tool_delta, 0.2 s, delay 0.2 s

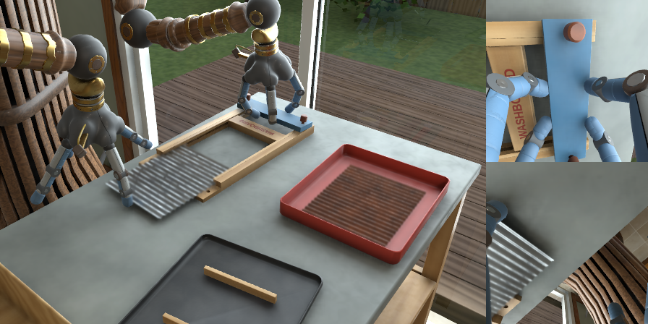R -322 603 893, -10 99 9, -74 -13 66, 195, tips 0 -109 179, 139 0 163, 0 109 179, -144 0 159. L 80 592 1189, 11 98 14, -4 -13 99, 64, tips 0 44 178, 42 -2 177, 3 -40 176, -45 5 177. Base. Camera 638, 0 54 84, 100 0 0

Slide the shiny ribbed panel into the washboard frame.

R435501498500500499500i507500495m500500500r498500498 L502500506501501500485t500490497i491509497m494506498r510494497 B500500500
